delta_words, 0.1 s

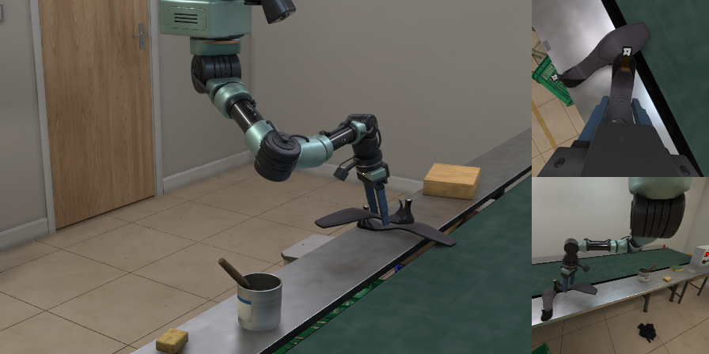R 285 619 1746, 25 96 13, 37 3 -93, 42. Camera 696, 0 29 96, 100 -1 0

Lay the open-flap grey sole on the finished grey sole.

R right 15 up 2 away 13 cw 9 tipleft 1 close 10
